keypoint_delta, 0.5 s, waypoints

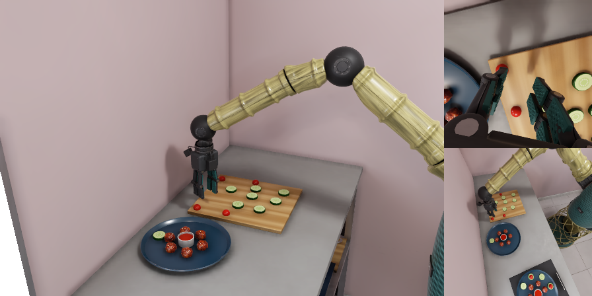R -66 777 1393, 1 100 0, 79 -1 61, 45. Base. Camera 1659, 0 41 91, 100 1 0

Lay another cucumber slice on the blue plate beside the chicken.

R589512611493501517512500482
